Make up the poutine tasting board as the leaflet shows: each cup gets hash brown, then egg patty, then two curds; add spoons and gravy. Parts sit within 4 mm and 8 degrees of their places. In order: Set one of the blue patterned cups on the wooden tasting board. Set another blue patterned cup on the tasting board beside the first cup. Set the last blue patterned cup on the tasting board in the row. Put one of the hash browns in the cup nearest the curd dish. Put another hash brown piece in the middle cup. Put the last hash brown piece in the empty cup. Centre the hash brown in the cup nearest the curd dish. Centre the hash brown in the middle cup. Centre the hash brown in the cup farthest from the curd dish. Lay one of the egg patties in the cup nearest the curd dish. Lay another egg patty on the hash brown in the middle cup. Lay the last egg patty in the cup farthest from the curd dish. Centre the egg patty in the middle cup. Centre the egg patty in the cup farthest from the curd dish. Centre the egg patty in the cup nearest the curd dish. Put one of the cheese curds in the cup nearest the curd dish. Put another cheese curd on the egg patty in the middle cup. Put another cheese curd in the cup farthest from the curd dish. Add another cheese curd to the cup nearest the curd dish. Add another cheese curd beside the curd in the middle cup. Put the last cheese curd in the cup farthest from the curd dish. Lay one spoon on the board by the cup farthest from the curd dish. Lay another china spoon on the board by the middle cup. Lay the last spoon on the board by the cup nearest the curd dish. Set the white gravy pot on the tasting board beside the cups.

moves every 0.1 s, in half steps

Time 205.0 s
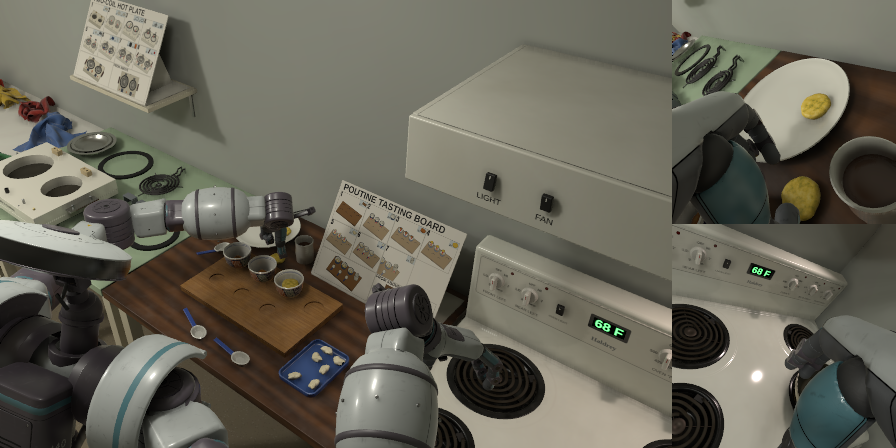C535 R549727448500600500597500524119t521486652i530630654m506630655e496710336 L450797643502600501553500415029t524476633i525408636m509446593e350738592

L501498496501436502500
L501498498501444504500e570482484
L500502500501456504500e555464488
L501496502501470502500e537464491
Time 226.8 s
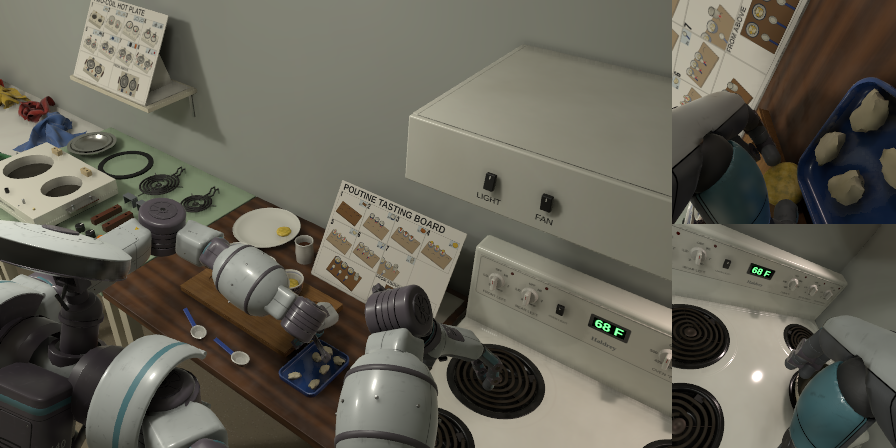C535 R549727448500600500597500524119t521486652i530630654m506630655e496711336 L478802557460585534436500423025t524473633i525411635m509445582e388730578

L500488500
L500484500
L500482500
L500480500e501476502
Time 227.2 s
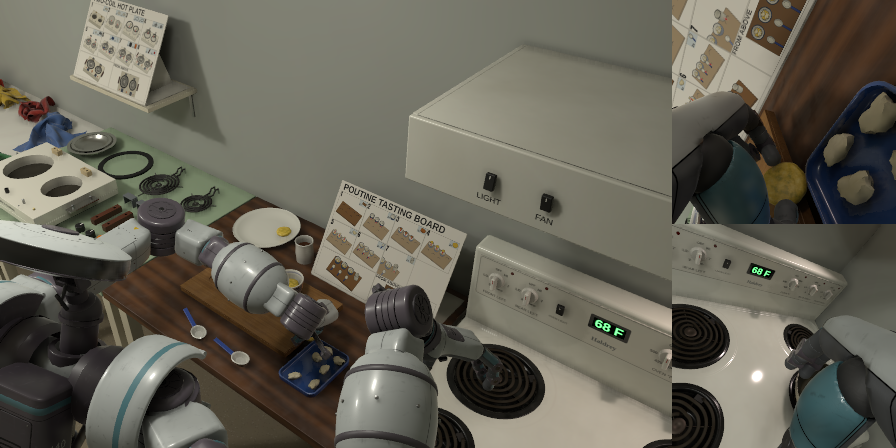C535 R549727448500600500597500524119t521486652i530630654m506630655e496711336 L478799557460585534436500423025t524473633i525411635m509445582e388730578

L500478500e502466501
L500478500e502472499
L502480499
hold
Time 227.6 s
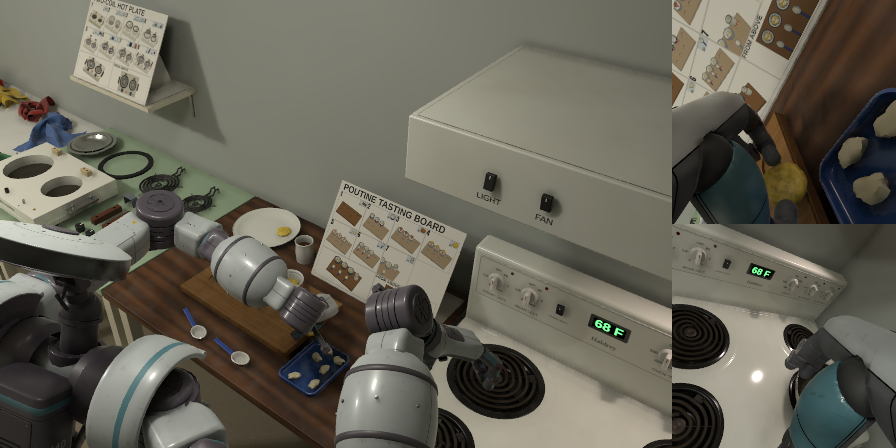C535 R549726448500600500597500524119t521486652i530630654m506630655e496710336 L478794557460585534436501423025t524473633i525411635m509445582e388724578

L500498500
hold
hold
L490500503491500492500
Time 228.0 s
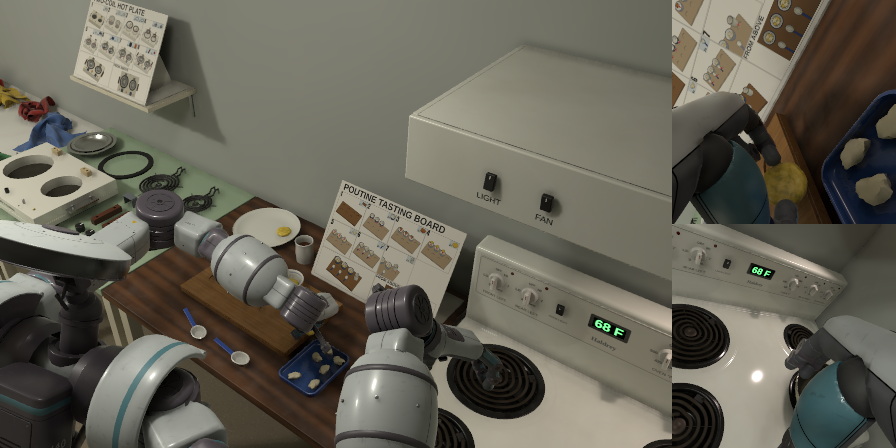C535 R549727448500600500597500524119t521486652i530630654m506630655e496710336 L478794557460585534436500424025t524473633i525411635m509445582e388724578

L483500507485500484500
L475502516481500478500
L473502516478500475500
L473502514478500473500e413526536
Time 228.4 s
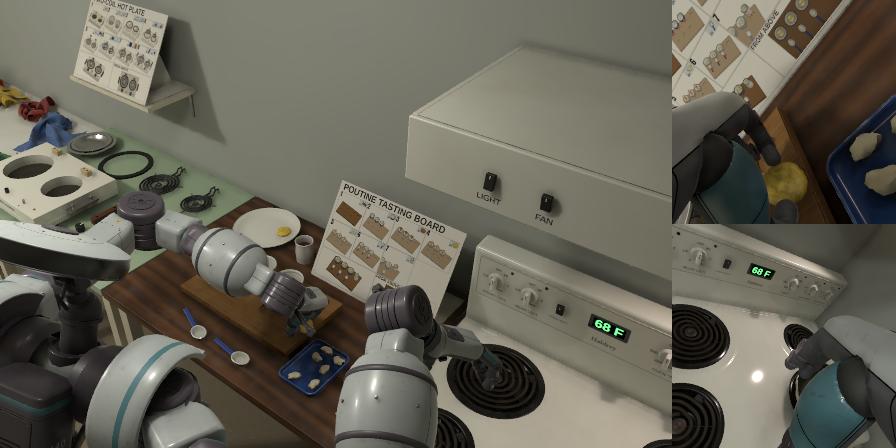C535 R549726448500600500597500524119t521486652i530630654m506630655e496711336 L474795559475595521435500424025t524473633i525411635m509445582e374729585

L475502514478500473500e411526532
L475502514478500473500
L472504512476500476500
L474504512478500475500
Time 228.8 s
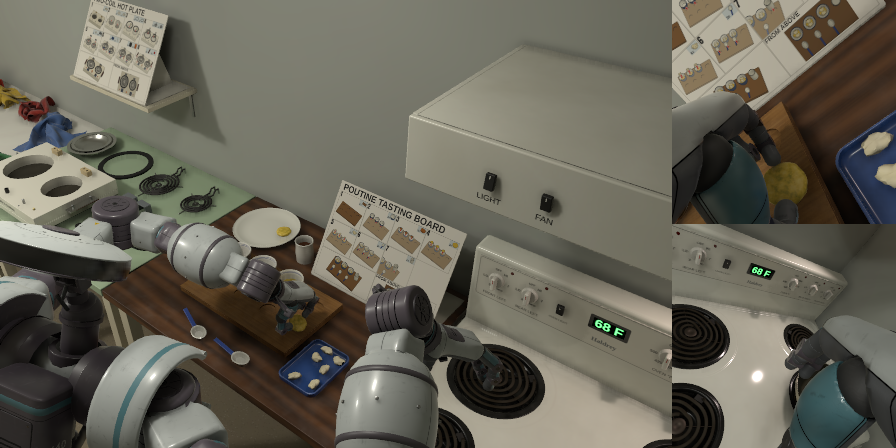C535 R549727448500600500597500524119t521486652i530630654m506630655e496711336 L470795560492599507435500424025t524473633i525411635m509445582e355736591

L476510511479500477500
L481516508482500480500
L487520504487500483500e444530502
L492520502
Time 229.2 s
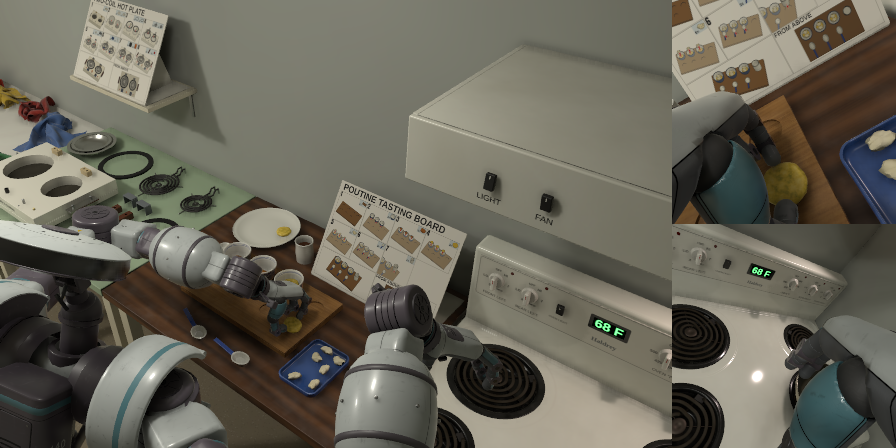C535 R549726448500600500597500524119t521486652i530630654m506630655e496711336 L466799562507600494435500424024t524473633i525411635m509445582e340744592

L496518501497500497500
L500512500
hold
hold
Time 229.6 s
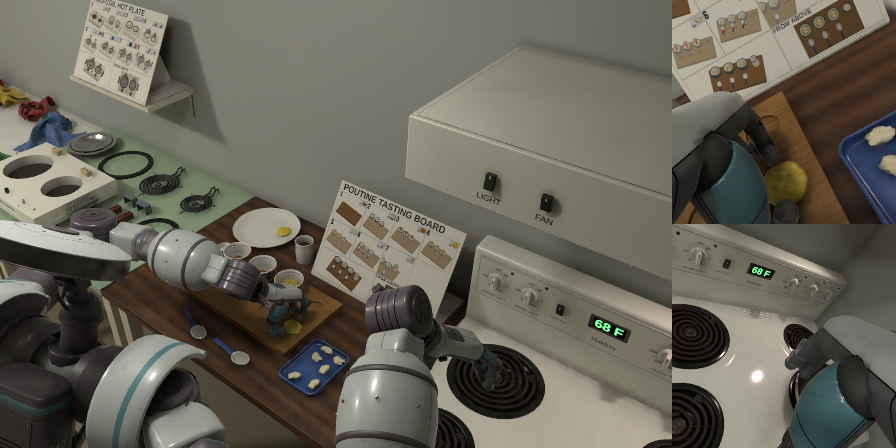C535 R549727448500600500597500524119t521486652i530630654m506630655e496711336 L466801562508599493435500424024t524473633i525411635m509445582e338745592

hold
Lt500499500i500502500
Lt500501500i500501500
Li500499500
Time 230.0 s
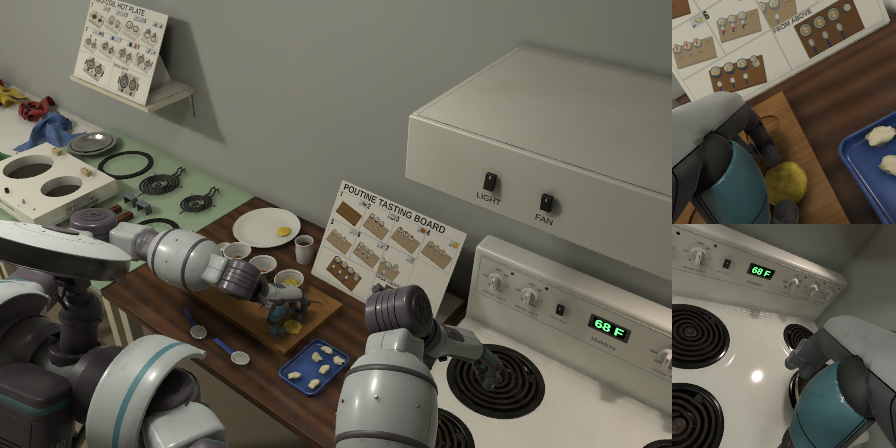C535 R549727448500600500597500524119t521486652i530630654m506630655e496711336 L466801562508599493435500424025t524473633i525411635m509445582e338745592

Lt500501500
Lt500501500i500498500
Lt500503500i499497500m500501505
Lm500500507
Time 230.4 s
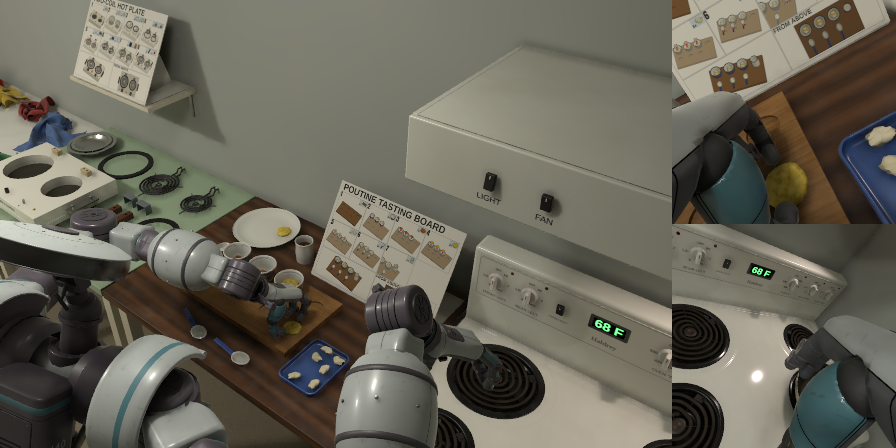C535 R549727448500600500597500524119t521486652i530630654m506630655e496711336 L466801562508599493435500424028t524475633i524409635m509445584e338745592

Li500498500m500500507
Lm500500506
hold
Lm500500503
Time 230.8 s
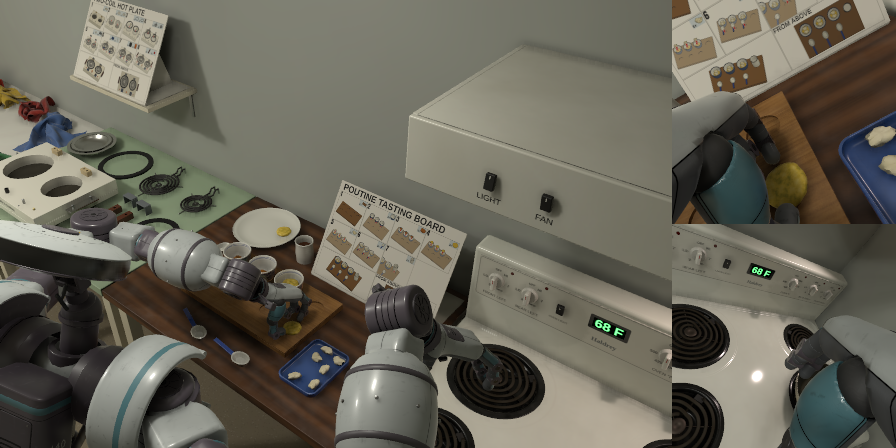C535 R549727448500600500597500524119t521486652i530630654m506630655e496711336 L466801562508599493435500424030t524477633i525407635m509446591e338745592

L500496500
L500486500501500502500
L500474500503500503500
L501462498506500507500
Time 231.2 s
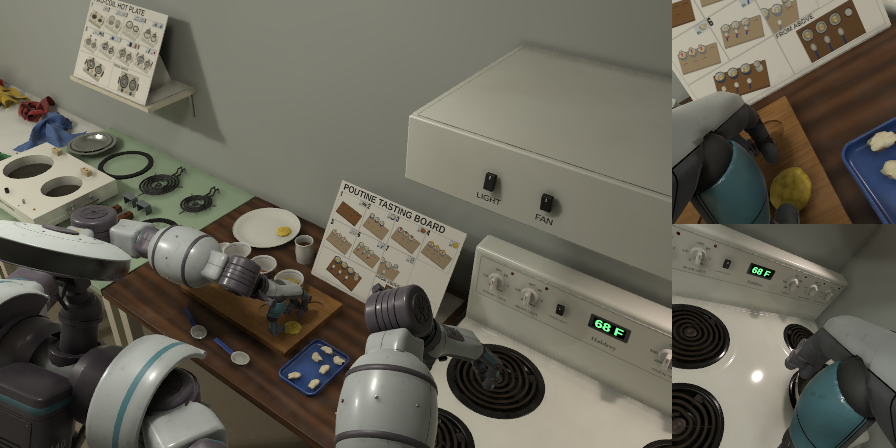C535 R549726448500600500597500524119t521486652i530630654m506630655e496711336 L466797562506600495435500424030t524477633i525407635m509445592e339743593

L501450498507500510500e528454504
L504448499507500510500e528452504
L501460498506500507500e520462503
L499478498504500505500e513480500
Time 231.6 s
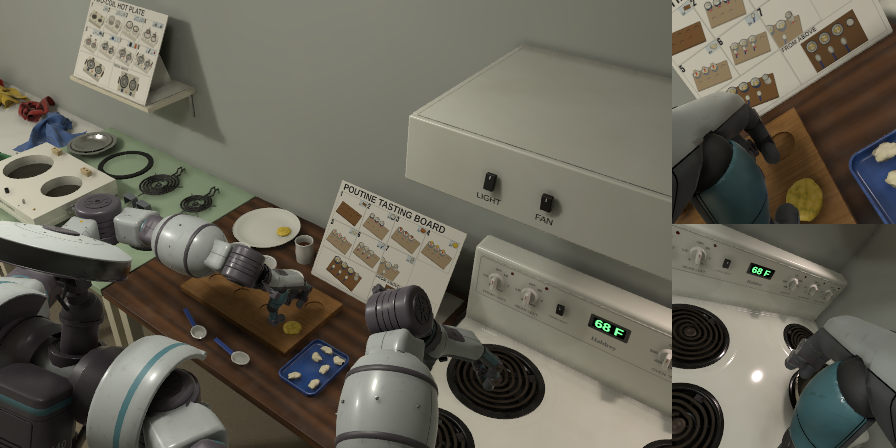C535 R549727448500600500597500524119t521486652i530630654m506630655e496711336 L466788561501600500435500424030t524477633i525407635m509445592e344735593

hold
L501498502
hold
hold
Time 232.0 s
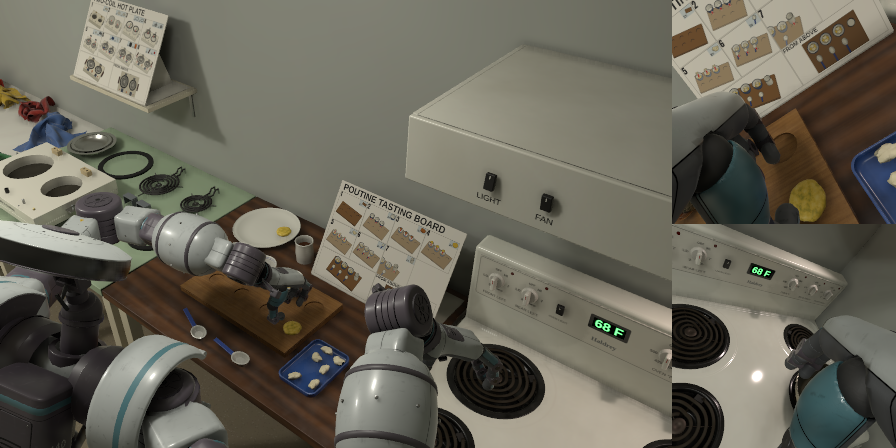C535 R549727448500600500597500524119t521486652i530630654m506630655e496711336 L466787562500600500435500424030t524477633i525407635m509445592e345734593

L502500499500512500500
L502500499500528500500
L500498500499548498500e458492506
L498498501499564498500
